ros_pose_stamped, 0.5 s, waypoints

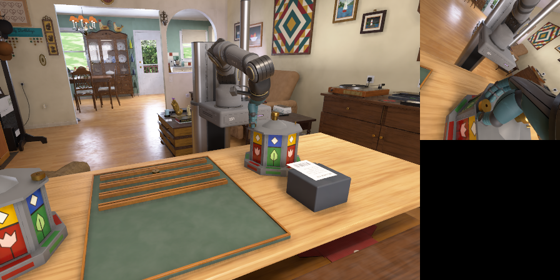R 473 -121 160, 0 0 -100, -84 54 0, 31, tips 13 17 104, 20 61 105, 5 61 105. Base. Camera 1178 -589 381, -87 38 -32, 40 92 -2
pose: {position: {x: 0.4728, y: -0.1205, z: 0.1598}, orientation: {x: -0.479, y: 0.878, z: -0.002, w: 0.000}}
gripper: {position: 0.0312}
thumb: {thumb_x: 0.0132, thumb_y: 0.0170, thumb_z: 0.1044}
index: {index_x: 0.0203, index_y: 0.0608, index_z: 0.1048}
middle: {middle_x: 0.0049, middle_y: 0.0607, middle_z: 0.1049}
base: {forward: 0.0000, left: 0.0000, turn_left: 0.000}

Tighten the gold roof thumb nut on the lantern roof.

pose: {position: {x: 0.4724, y: -0.1204, z: 0.1609}, orientation: {x: -0.479, y: 0.878, z: -0.003, w: 0.000}}
gripper: {position: 0.0151}
thumb: {thumb_x: 0.0124, thumb_y: 0.0234, thumb_z: 0.1045}
index: {index_x: 0.0201, index_y: 0.0543, index_z: 0.1055}
middle: {middle_x: 0.0058, middle_y: 0.0510, middle_z: 0.1052}
base: {forward: 0.0000, left: -0.0001, turn_left: 0.000}
